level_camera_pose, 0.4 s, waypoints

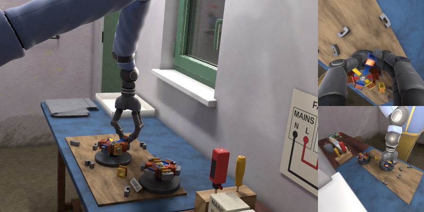R -91 594 1599, 2 100 -1, 95 -2 -31, 19, tips 0 -22 176, 15 15 176, -15 25 179. Base. Camera 690, 2 27 96, 100 -8 0
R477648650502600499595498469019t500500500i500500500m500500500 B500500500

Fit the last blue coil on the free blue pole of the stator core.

R473648645502600499595498469005t500507498m500488497
